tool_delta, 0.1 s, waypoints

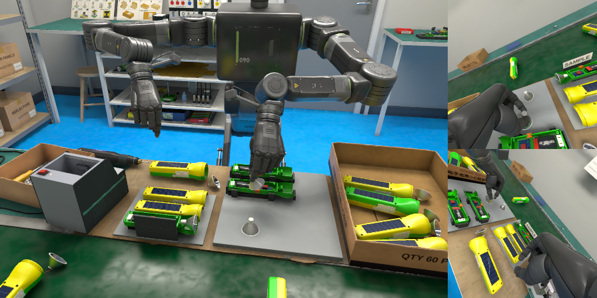R -187 408 815, 0 100 0, 33 0 -94, 5, tips 15 33 125, 16 61 126, 7 44 74, -10 40 66, -21 39 60. L 76 467 684, -20 98 -3, -8 1 100, 0, tips 15 -36 124, 16 -57 126, 7 -45 63, -10 -42 56, -22 -42 51. Camera 1322, 0 50 87, 100 -1 0

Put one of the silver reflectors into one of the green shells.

R499500500500500500499t500500500i500500500m500500500r500500499l500500500 L442520489501424521499t501490497i501509497m500500500r500498499l501501500
